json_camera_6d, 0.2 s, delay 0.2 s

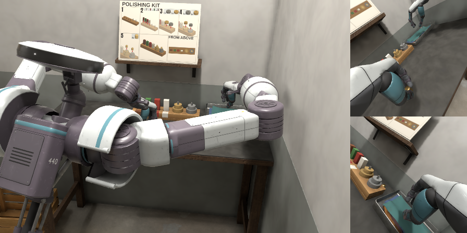R 273 -76 1729, -9 68 73, -26 -73 64, 25, tips 21 35 153, 30 80 155, 5 81 154. L -130 49 1559, -3 90 43, -52 35 -78, 10, tips 22 -44 152, 31 -72 154, 6 -76 154. Base. Camera 1582, 3 -90 -43
{"right": {"position": [0.273, -0.076, 1.729], "rotation": [-0.960, 0.135, -0.246, -0.265, -0.725, 0.636], "gripper": 0.025, "thumb": [0.021, 0.035, 0.153], "index": [0.030, 0.080, 0.155], "middle": [0.005, 0.081, 0.154]}, "left": {"position": [-0.130, 0.049, 1.559], "rotation": [0.852, 0.249, -0.460, -0.522, 0.353, -0.776], "gripper": 0.010, "thumb": [0.022, -0.044, 0.152], "index": [0.031, -0.072, 0.154], "middle": [0.006, -0.076, 0.154]}, "base": [0.000, 0.000, 0.000]}

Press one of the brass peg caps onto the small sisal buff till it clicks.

{"right": {"position": [0.274, -0.076, 1.729], "rotation": [-0.960, 0.134, -0.246, -0.264, -0.725, 0.636], "gripper": 0.025, "thumb": [0.021, 0.036, 0.153], "index": [0.030, 0.080, 0.155], "middle": [0.006, 0.082, 0.154]}, "left": {"position": [-0.105, 0.010, 1.581], "rotation": [0.865, 0.236, -0.442, -0.501, 0.363, -0.786], "gripper": 0.000, "thumb": [0.025, -0.068, 0.143], "index": [0.030, -0.057, 0.148], "middle": [0.007, -0.066, 0.150]}, "base": [0.000, 0.000, 0.000]}
